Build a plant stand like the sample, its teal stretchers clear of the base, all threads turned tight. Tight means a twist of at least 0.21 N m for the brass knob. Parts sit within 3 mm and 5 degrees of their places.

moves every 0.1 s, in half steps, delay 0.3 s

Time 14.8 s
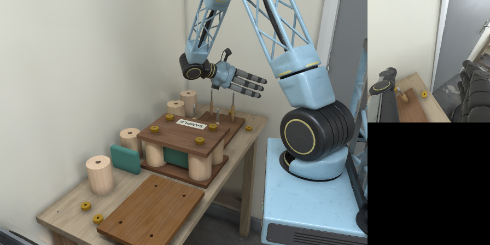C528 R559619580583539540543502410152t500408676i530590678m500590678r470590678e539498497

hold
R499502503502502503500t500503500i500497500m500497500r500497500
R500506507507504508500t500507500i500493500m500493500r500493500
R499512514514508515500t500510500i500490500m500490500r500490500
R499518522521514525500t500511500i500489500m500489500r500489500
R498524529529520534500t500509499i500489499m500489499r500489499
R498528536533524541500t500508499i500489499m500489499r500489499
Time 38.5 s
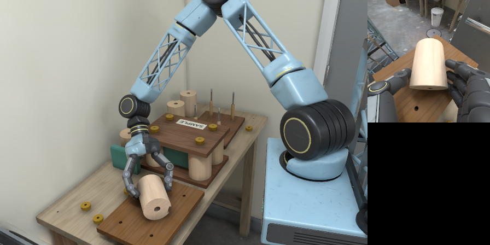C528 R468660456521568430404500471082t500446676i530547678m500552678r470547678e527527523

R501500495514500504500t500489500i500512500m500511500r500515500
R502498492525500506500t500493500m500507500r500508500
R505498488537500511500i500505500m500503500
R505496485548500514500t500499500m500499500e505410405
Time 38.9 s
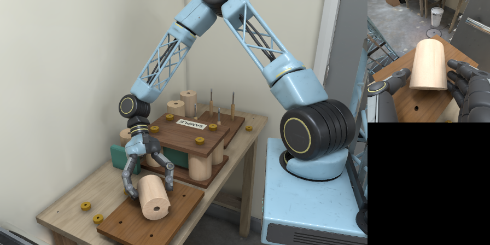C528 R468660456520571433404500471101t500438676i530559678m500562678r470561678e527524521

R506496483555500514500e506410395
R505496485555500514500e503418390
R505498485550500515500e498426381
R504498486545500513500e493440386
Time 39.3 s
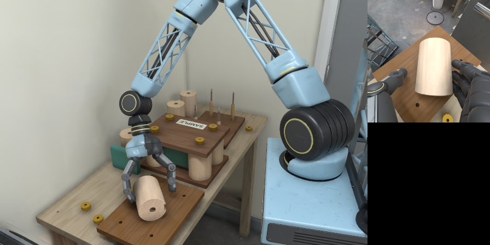C528 R468661454513589457404500471106t500435676i530564678m500565678r470564678e528508504

R505498488537498511500e491454397
R502498492533498509500e489464407
R502498492530500508500e487470410
R504498491530500508500e488476412
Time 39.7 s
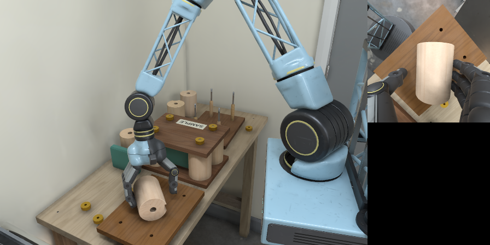C528 R469660452504599486404500471106t500435676i530564678m500564678r470564678e527496482

R504500491528500509500e488480417
R503500494527500507500e486486420
R502500492527500507500e484490426
R502500492530498508500e483496431
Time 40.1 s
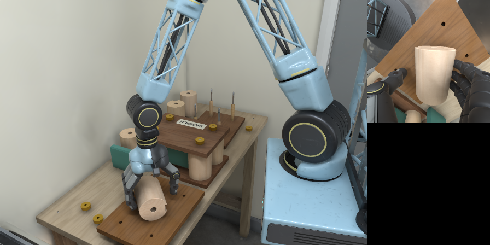C528 R469660450498600506404500472106t500435676i530564678m500564678r470564678e525491465

R504500491533498509500e478502434
R504500491537500511500e469508439
R505502488541500511500e456520449
R504504486549500513500e432538454
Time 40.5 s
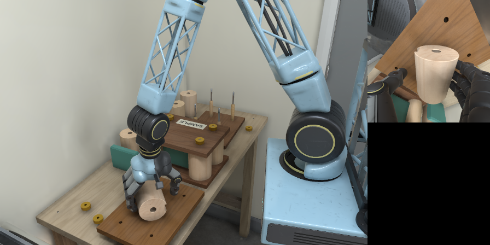C528 R470660449492596526404500471106t500435676i530564678m500564678r470564678e521490451

R503504485555500514500e410556457
R502504483554498517500e399568450
R503504485551498516500e402574432
R504502486549500513500e409576416
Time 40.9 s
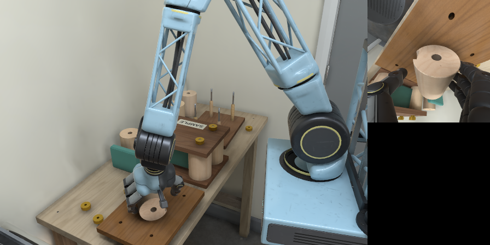C528 R471661447485585550404500472106t500435676i530564678m500564678r470564678e510496442

R504504486547500512500e420580410
R504504491537500508500
R504502495526500505500
R502500499514500504500
